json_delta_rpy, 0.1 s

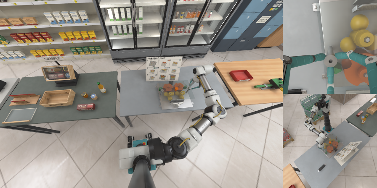R 566 -631 117, 0 0 -100, 61 79 0, 23, tips 0 -17 198, 17 9 199, -14 10 198. Base. Camera 66 -19 1013, 48 -6 -87, -12 -99 -1

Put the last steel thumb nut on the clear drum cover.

{"arm": {"position": {"x": -0.3, "y": 0.3, "z": -0.1}, "rotation": {"roll": 0.0, "pitch": 0.0, "yaw": -12.2}, "grip": 0.05}}
